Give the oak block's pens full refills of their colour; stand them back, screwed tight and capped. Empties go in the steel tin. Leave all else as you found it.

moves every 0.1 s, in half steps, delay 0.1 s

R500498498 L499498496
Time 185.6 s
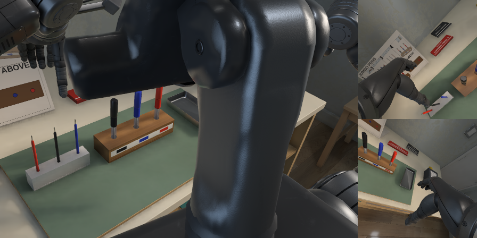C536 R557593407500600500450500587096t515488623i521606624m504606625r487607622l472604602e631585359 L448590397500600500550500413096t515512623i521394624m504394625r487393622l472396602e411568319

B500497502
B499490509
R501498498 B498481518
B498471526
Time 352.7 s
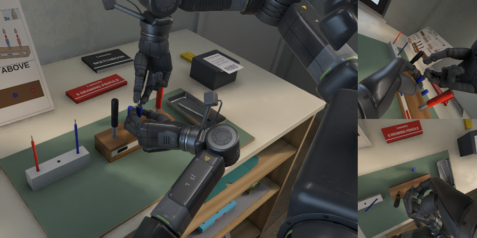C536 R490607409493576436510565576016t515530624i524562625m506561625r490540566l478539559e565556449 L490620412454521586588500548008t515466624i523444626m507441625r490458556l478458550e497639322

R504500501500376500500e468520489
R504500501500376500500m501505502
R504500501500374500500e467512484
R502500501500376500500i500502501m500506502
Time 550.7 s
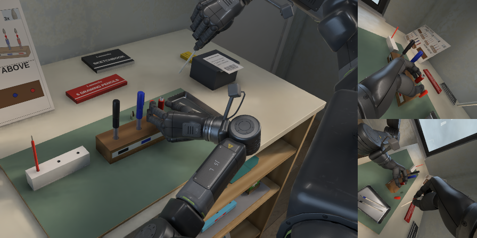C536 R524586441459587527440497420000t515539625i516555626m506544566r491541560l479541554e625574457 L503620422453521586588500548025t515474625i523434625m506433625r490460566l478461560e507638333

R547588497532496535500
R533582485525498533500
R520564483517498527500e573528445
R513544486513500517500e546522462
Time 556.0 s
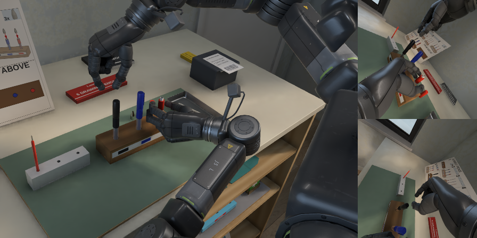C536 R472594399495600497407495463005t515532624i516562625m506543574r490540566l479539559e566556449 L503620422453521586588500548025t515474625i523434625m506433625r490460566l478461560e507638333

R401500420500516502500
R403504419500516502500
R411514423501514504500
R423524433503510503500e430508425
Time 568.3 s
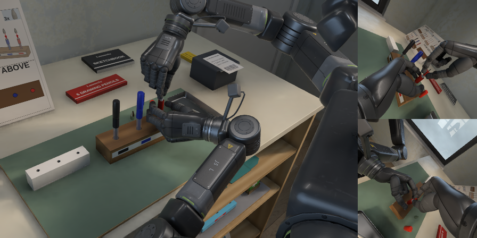C536 R502610422497600494454493411000t515538624i516555625m507544566r490542559l479539554e586579460 L503620422453521586588500548025t515474625i523434625m506433625r490460566l478461560e507638333

R487456505502510500500t500498500i500503500e493476498
R471464517503522497500t500497500i499503500
R447480536505540497500t500495500i499505500m500500502r500500502l500500502
R430500549505552495500m500501504
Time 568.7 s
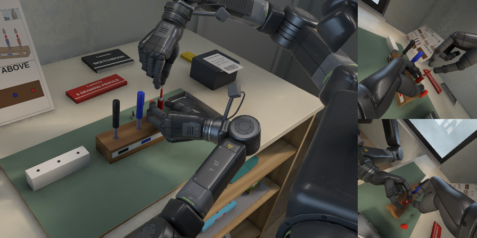C536 R500603423497600495448494415000t515536624i516558625m507544566r490542559l479539554e584575459 L503620421453521586588500548025t515474625i523434625m506433625r490460566l478461560e507638333

R431528544505550497500l499500504
R447550534505540497500m500501503r500500502l500500503e484502496
R472554519504524499500m500500502l500500503
R489540507m500500502r500500502
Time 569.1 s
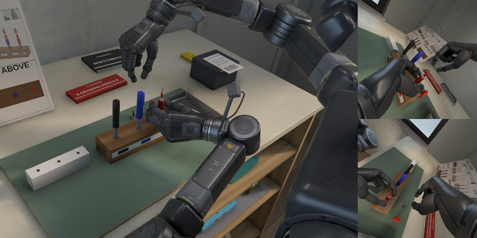C536 R487608433500600499423499436006t515532624i515562625m507545570r490542562l478539557e578574458 L503620422453521586588500548025t515474625i523434625m506433625r490460566l478461560e507638333

R500524498r500500502l500500502
Rm499500502
Rr500500502
Rr500499501
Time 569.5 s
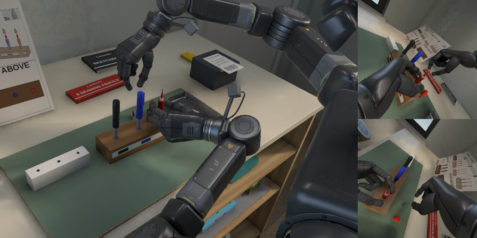C536 R485613434499600500421499439006t515532624i515562625m506544573r490542564l478539560e579576458 L503620422453521586588500548025t515474625i523434625m506433625r490460566l478461560e507638333

R501498498m500499501
Rt500498501i500503501m500499502
Rt500489502i500513502m500500512
Rt500474502i503528502m499512532r500500501
Rt500465500i506534500m498541547
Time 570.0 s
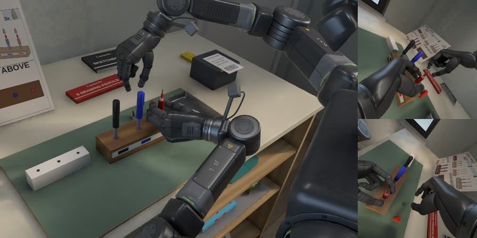C536 R485613434499600500421499439016t515526626i515570627m506543581r490541565l478539560e579576458 L503620422453521586588500548025t515474625i523434625m506433625r490460566l478461560e507638333

Rt501467497i505528497m499554538
Ri506518496m501548518
Rm502528502
Rm502512499
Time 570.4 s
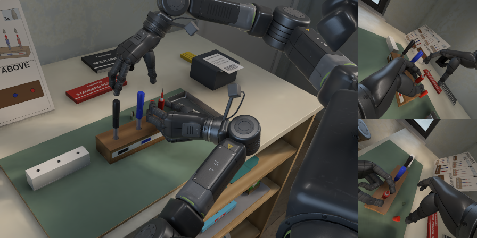C536 R485613434499600500421499439096t515490624i522604625m505598626r490541566l478539560e579576458 L503620422453521586588500548025t515474625i523434625m506433625r490460566l478461560e507638333

hold
Rt499505501i500495501m500498500
R500510498t499511501i500488501m500491500
R499526496t500515501i500484501m500487500
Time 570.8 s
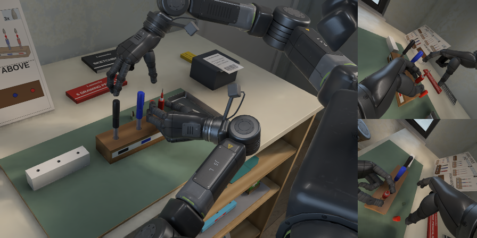C536 R485614434499600500421499439096t515491624i524603625m506604625r490541566l478539560e579576458 L503620422453521586588500548025t515474625i523434625m506433625r490460566l478461560e507638333

R501538496t500512500i500487500m500487500
R501538498t500511500i500488500m500488500
R502524500t500512500i500487500m500488500
R500508498t500514500i500487500m500488500
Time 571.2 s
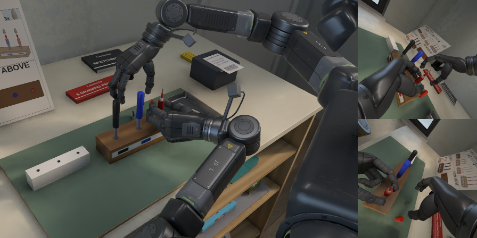C536 R485622434500600500421499439060t515509625i524583625m506586625r490541566l478539560e579580459 L503620422453521586588500548025t515474625i523434625m506433625r490460566l478461560e507638333

Rt500511500i500488500m500488500
Rt500510500i500488500m500488500
R501498498t500509500i500488500m500488500
Rt500510500i500495500m500488500
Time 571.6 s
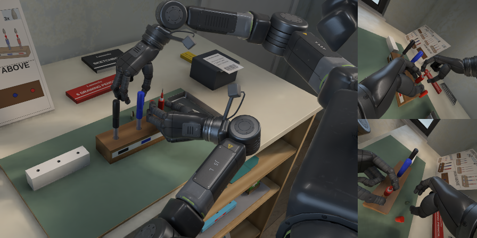C536 R485622434499600500421499439035t515521625i524569625m506572625r490541566l478539560e579580459 L503620422453521586588500548025t515474625i523434625m506433625r490460566l478461560e507638333

Rt500505500i500496500m500495500
Rt500504500i500498500m500496500
Rt500502499m500499500
Rt500506498i500497499m500497499r500500498l501500498
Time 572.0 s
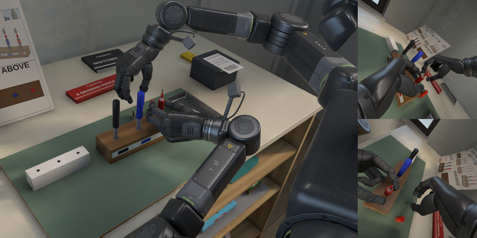C536 R485622434499600500421499439019t515529625i524563625m506564625r490541566l478539560e579580459 L503620422453521586588500548025t515474625i523434625m506433625r490460566l478461560e507638333

Rt500501500i500499500m500499500r500499500l501500500
Rt500504499i500498499m500498499r500500499l500500499
Rr500500497l500500498
Rt500499500i500501500m500501500r500500501l500500501
Rt500498501i500502501m500501501l500500501
R500504498 L501498496t500494500i500504500m500504500
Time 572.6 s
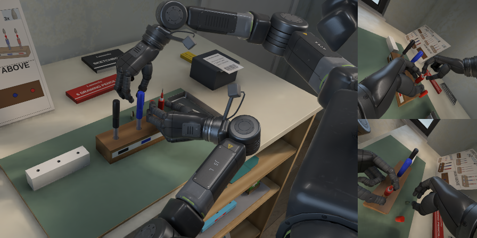C536 R485622434499600500421499439014t515533623i524561625m506562624r491540565l479539559e579580459 L503620422453521586588500548025t515474625i523434625m506433625r490460566l478461560e507638333

R500524498502498500500 L502498493m500505500
R500544498 L504498491t500494500i500505500m500505500
R500558498 Lt500494500i500505500m500505500
R498558499e496520499 Lt500494500i500505500m500505500
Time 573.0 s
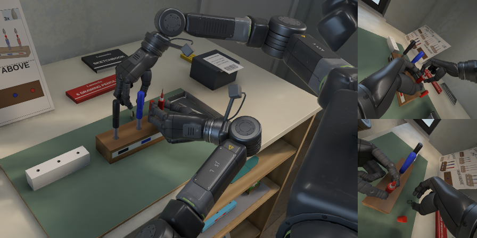C536 R485628434500600500421500439017t515531624i524563625m506563625r490540566l479539560e579582459 L503620421453521586588500548014t515468625i524438625m506438625r490460566l478461560e507639333

R500548498 Lt500499500i500505500m500505500
R500528498 Lt500493498i500502499m500502499
R501512498 Lt501486495i499505498m500505497r500500497l501499498
R501502498 L501498498t502478492i498507497m500507496
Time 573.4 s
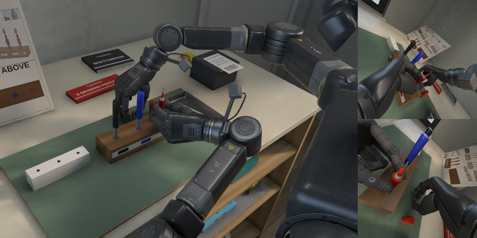C536 R484637434500600500421500439017t515531624i524563625m506563625r490540566l479539560e579586458 L503620421453521586588500548011t515467625i524441626m506441626r490460566l478461560e507639333

Li498508497m500508496r500500497l501499497
Li498510497m499510496r500500497l501500498
Ll501500498
Lr500500497l500500498
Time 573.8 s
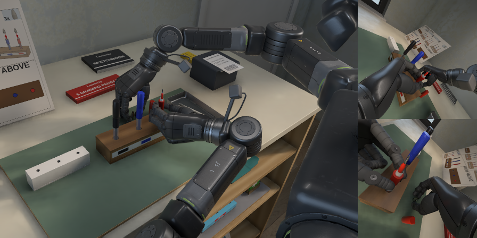C536 R485637434500600500421500439017t515531624i524563625m506563625r490540566l479539560e579586458 L503620421453521586588500548009t515464624i523440626m506440625r490460562l479460556e507639333

hold
Lr500499497l500500498
hold
Lr500499497l500499498
Rt500502500i500498500m500498500
Rt500505500i500495500m500495500
Ri500495500m500495500 Lr500499499l500499498
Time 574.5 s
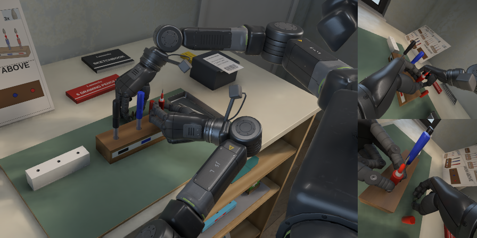C536 R485637434500600500421500439015t515532624i524562625m506562625r490540566l479539560e579586458 L503620421453521586588500548009t515464624i523440626m506440625r490459557l478459552e507639333

Rt500504500i500495500m500495500
Rt500504500i500495500m500495500
Rt500504500i500494500m500495500 Li499510496r500498499
Rt500501500i500499500m500499500
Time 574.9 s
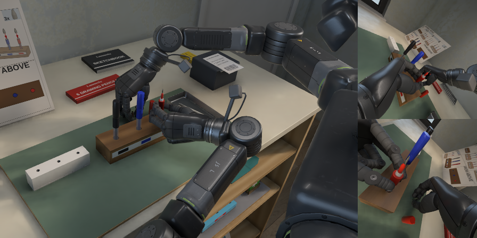C536 R485637434500600500421500439006t515536625i524557626m506557626r490540566l479539560e579586458 L503620421453521586588500548009t515464624i523440626m506440625r490458556l478458551e507639333

Rt500506498i499498498m500498498r500500499l500500499
R501498498500500498500t501510496i498496497m500497497r500500497l501500497
Rt501512495i498495497m500495497
R500496498t502511496i499494498r500500497
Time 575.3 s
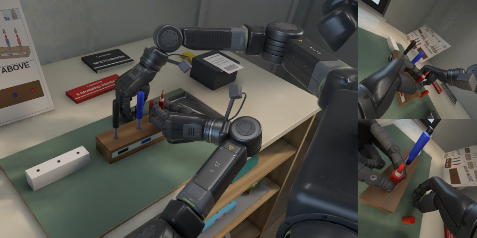C536 R485637434500600500421500439004t515537624i524556625m506555625r491540565l479539559e579586458 L503620421453521586588500548009t515465624i524441625m506441625r490457556l478458551e507639333

R500482498i499493498r500500497l501500497
R501464498500498500500
R501442496500488502500r500500497
R499424496502476500500t501509497r499500497l500500498
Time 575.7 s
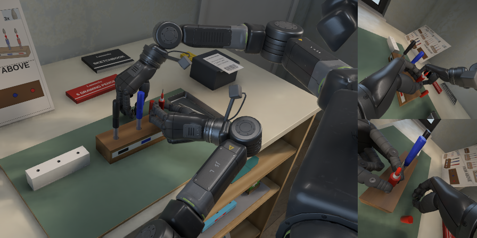C536 R485634434500600500421500438002t515538623i524556625m507554624r491540561l480539555e578585458 L503620421453521586588500548009t515465624i524441625m506441625r490457556l478458551e507639333

R499404496502466500500e469466491
R499392496500460500500e462458487
R501386496500456500500r500501498l500501499e454454483
R503388495500452498500e444454475
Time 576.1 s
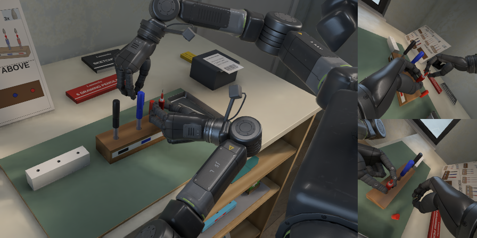C536 R485616434500600501436500423002t515538624i524556625m507554624r490540559l479539553e573578457 L503620421453521586588500548009t515465624i524441625m506441625r490457556l478458551e507639333

R517414485500438498500e448466474
R534444473500422498500t502509497r500501499l500501499e452480475
R549476465500412498500e464494480
R554492462500408498500
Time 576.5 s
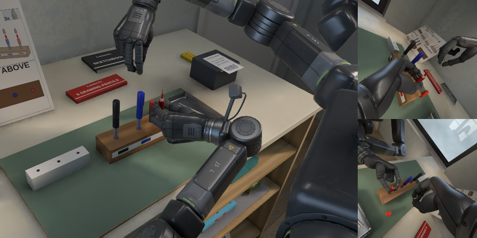C536 R488599431500600500474500403002t515538623i524556625m507554624r490541557l479540552e564571452 L503620421453521586588500548009t515465624i524441625m506441625r490457556l478458551e507639333

R554500460501410498500m499497499r500501499l500501499
R554502460501414498500e478490487
R542514469500432498500e496482493
R528530481500458498500i498492497r499502499e500486498
